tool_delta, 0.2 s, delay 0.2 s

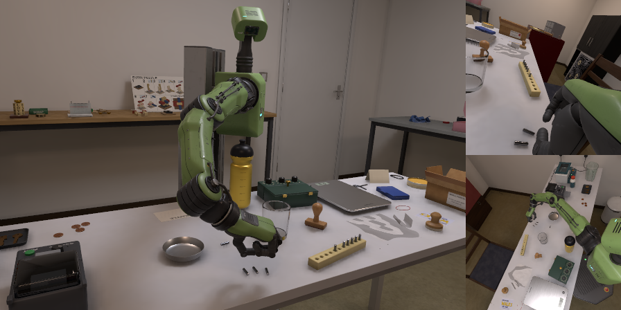R 76 403 709, 16 95 25, 98 -17 3, 4, tips 18 33 106, 18 61 108, 6 43 74, -10 40 66. Base. Camera 1196, 1 24 97, 100 -4 0

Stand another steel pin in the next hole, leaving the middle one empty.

R501459485513517533501t500500500i500500499m500500500r500500500 B500500500
